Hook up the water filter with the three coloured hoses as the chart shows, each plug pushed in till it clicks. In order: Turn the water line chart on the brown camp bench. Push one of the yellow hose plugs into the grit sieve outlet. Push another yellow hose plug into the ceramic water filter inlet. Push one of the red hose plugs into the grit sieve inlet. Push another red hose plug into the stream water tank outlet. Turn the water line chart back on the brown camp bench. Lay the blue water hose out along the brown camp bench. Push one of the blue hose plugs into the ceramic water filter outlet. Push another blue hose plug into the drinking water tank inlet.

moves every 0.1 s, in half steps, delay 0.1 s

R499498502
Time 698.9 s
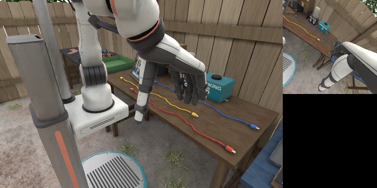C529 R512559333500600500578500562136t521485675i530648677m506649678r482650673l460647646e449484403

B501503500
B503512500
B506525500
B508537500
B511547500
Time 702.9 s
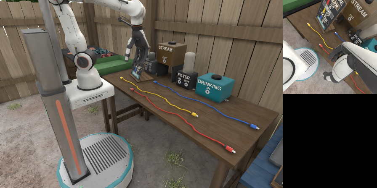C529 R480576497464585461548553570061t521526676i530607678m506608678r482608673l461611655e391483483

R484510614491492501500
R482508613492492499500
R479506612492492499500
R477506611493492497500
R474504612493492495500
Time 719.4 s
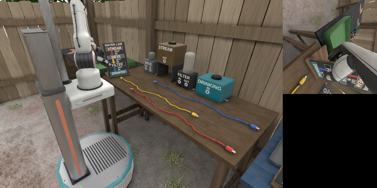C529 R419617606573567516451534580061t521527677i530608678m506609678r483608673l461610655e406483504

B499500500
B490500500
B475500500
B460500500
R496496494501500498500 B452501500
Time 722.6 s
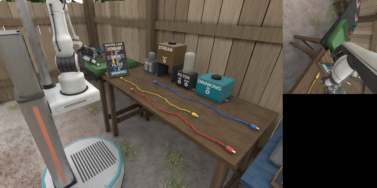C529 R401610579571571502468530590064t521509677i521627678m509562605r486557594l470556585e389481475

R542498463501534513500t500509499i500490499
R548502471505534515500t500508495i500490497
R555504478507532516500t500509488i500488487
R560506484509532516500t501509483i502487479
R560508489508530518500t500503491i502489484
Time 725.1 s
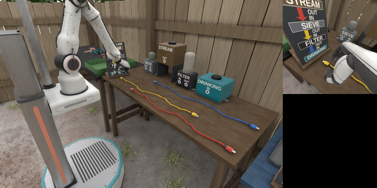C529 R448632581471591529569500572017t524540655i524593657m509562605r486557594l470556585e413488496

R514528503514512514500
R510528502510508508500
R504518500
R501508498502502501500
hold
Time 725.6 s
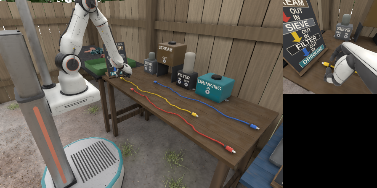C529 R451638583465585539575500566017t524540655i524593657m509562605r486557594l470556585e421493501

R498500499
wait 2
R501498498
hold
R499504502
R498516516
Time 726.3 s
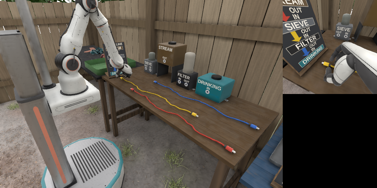C529 R451639583465585540575500566017t524540655i524593657m509562605r486557594l470556585e421493502

R498528527t500501500i500499500
R499532525502502501500
R499530515t500502500
R500524506t500504499i500497499m500500498r500500498l500500498
R499518502500500500500t500499500i500499500m500500501r499500500l501500500
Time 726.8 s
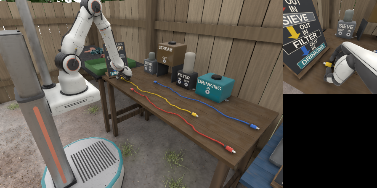C529 R450647589465585540575500566015t524541655i524593657m509562605r486557594l470556584e426499510

R500512500t501503499i501496499m500500499r500500499l501500499
R501508498t500499500i500499500m500500501r500500501l500500501
R501504498t500504500i500495500l500500501
hold
Ri500496501
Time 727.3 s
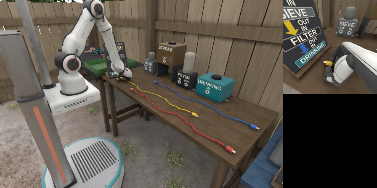C529 R450649589465585540575500566009t525544654i525588656m509561605r486557594l470556585e427501511

R497500497t499503501i500496501
R497502497i500495500
R499500497t500503500i501495500
R499490497t500503498i501495498r500500499l500500499
R499476497t501514493i503486492m500501497r500501496l501500497
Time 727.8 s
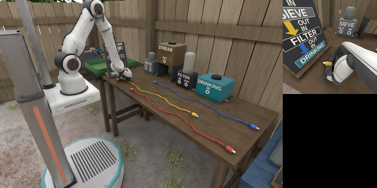C529 R450649589465585540575500566004t525547655i526583657m509561605r486557594l470556585e426500511

R498464499t502520490i504480488m500500495r500500496l501501496
R499462497t502516493i503485492r500500496l501501496
R499468497t502518492i503483491m500500495r500500496l501501496
R499478497t502520490i503481489m500500496r500500496l501501497
R501488498t503521490m500500496r500501496l500501497
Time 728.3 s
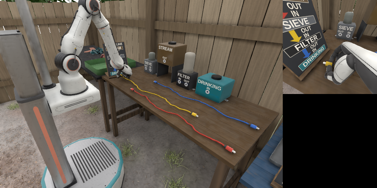C529 R450641589465585540576500565002t524549654i526581656m509562598r486557587l470557579e422495505

Rt502517492i501485491m500500496r500501496l500501497
Rt503513494i496490495m500500496r500501496l500501497
Rt504511495i497491496m500500496r499501496l500501497
Rm500501496r499501497l500501497
hold
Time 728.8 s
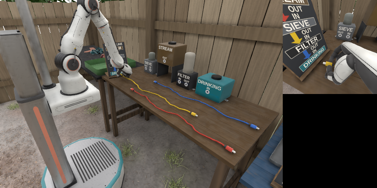C529 R450640589465585540575500566002t525548654i527581656m509562591r486559581l469559574e422495505

R498498499m500502498r500502499
R496498500
hold
R499498497
hold
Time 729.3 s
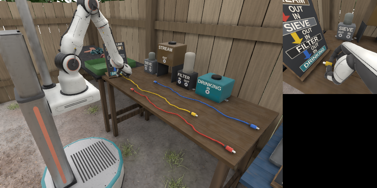C529 R450640589465585540575500566003t525548654i527581656m509564589r486560580l469559572e421495505

hold
R504492501499504502500
R509486504499508504500
R515484510497514507500
R523486513493520512500
R530490518492526514500t502514493i501488493r499501499
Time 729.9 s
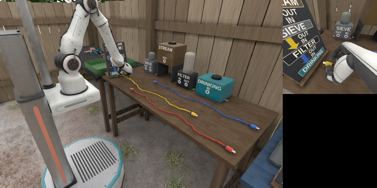C529 R453638592464584541582507557003t525548654i527581656m509564589r486560580l469559572e420494504

R534492522492530514500t502517492i502485492
R536496523492532514500t503520490i503483490
R536494523492532514500t503522489i504481489
R534494522491532513500t504525487i505478487
R536494523491534512500t504526486i505477486
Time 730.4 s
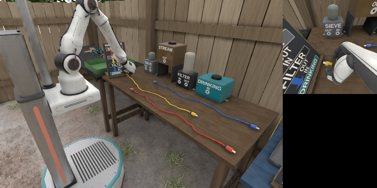C529 R463637599464582546592523530002t525549654i526581656m509564589r485561579l469559572e419495507

R538492523492536510500
R536492524492534510500t504525486
R537490525493534508500
R540490524493534506500
R541490527494534504500
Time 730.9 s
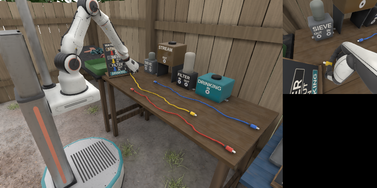C529 R473636606472582550594533498002t525549654i526581656m509564589r485561579l469559572e419498512

R537492527496536505500
R535496526496536505500
R530498527497536503500
R529500526499536504500
R525502525499538504500
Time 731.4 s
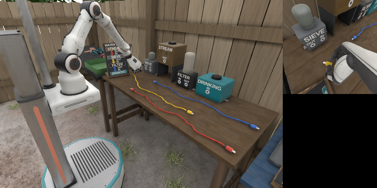C529 R483636614486583555586537465002t525549654i526581656m509564589r485561579l469559572e421503520

R523504524500538504500
R519504522501536503500
R517506522501536503500
R517506524501536503500
R519508524503534503500
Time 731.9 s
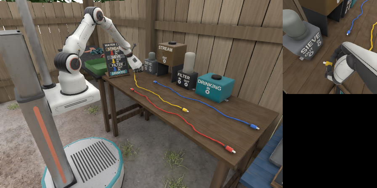C529 R489638621503582557567540438002t525549654i526581656m509564589r485561579l469559572e422512529

R520508525503530503500
R520506521501522503500
R517502517501514503500
R513500511502506501500
R510498506502504501500t503521489i504481489m500501499r500501499l500501499
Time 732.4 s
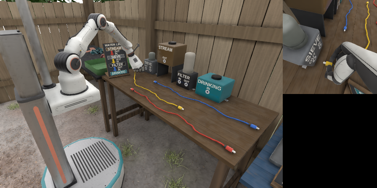C529 R495640627512582556554542427002t525549654i526581656m509564589r485561579l469559572e424520535

R507498503t502517492i503485492m500501497r500502497l500501498
Rt502512494i502489494l500501498
Rt502511495i502490495m500500499r500501499l501500500
Rm500500502r500500501
Rl501499502
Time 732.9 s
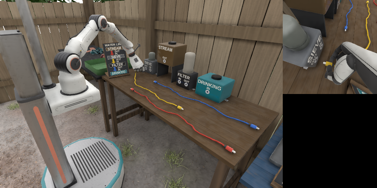C529 R496640628512582557553543427003t524549654i526582656m509565587r486562578l468560571e425521535

Rm500499502
hold
Rr500499500
R501498498
R506498502500502500500
R511498504501502498500
R515498506501502498500
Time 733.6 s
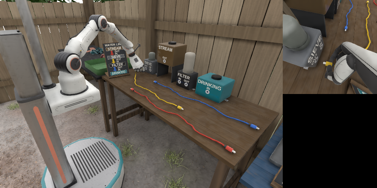C529 R497640628512582556553543427003t524549654i526582656m509564589r486561579l469560572e425522536

R514498508501502498500
R514500508501502498500
R514500508501502498500
R515498506501502498500
R514498508
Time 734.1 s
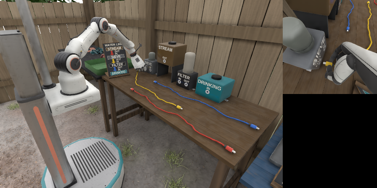C529 R501640631515581556552542426003t524549654i526582656m509564589r486561579l469560572e427526537

R514498508
R514498508
R511496504500502500500
R509492504500504500500
R507492505500504500500
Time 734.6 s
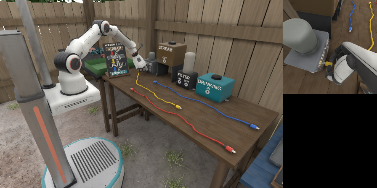C529 R504640633515581556552542425003t524549654i526582656m509564589r486561579l469560572e428529539

R507494505t504514494i503486493
Rt504517492i503484491
R506494502t505520490i504481489
Rt505522489i504479488
Rt506525487i505477486
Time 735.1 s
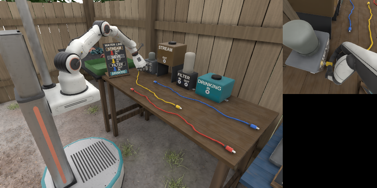C529 R505640633516582556551542424002t523549653i526582656m509564589r486561579l469560572e428530539

hold
R505494504500506500500
R504494506500510500500
R508494507500510500500
R512494509500506500500
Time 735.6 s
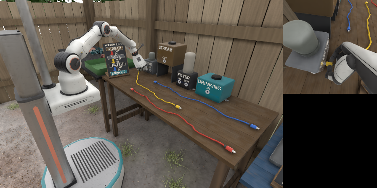C529 R505640634519582555547542422002t523549654i526582655m509564589r486561579l469560572e428533541

R512494509499504502500t505526487i505475486
R513492509501504503500
R517492511
R518492514500500500500
hold
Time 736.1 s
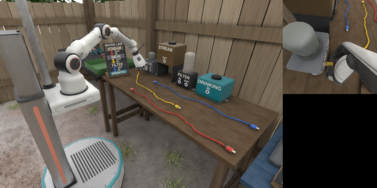C529 R506640635520582553543542420002t519550653i526582656m509564589r486561579l469560572e429536542

R515494510
R509496504503496497500
R503498499504492495500
R501498498501492496500
R501498498500494500500
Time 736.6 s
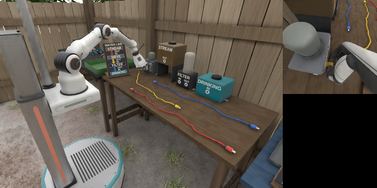C529 R507640635520581555546542422002t520550654i526582656m509564589r486561579l469560572e429534541

hold
hold
R499496497500500500500
R498496495
R498496495500502500500
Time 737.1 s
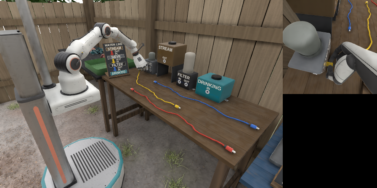C529 R507640635519581555547542422002t521550654i526581656m509564589r486561579l469560572e429533541

Rt506523488i504478487r499501499
R497498497500500500500t506521489i504480488
Rt506524487i504478486
Rt506526486i505475485
Rr500500501
hold
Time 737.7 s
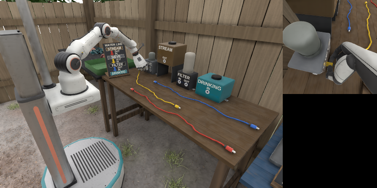C529 R506640635519581555547541422002t521550654i527581656m509564589r485562579l468560572e429534541

Rt506526485
Rt504520490i503481489
Rt502507497i501493497
R499496497t500499500i501500500
R499496497t500499500i500501500
R500494496t500499500i499501500
R500492494t500498500i499502500
R499488491t501495500i500506499m500499503r500499502l500499502
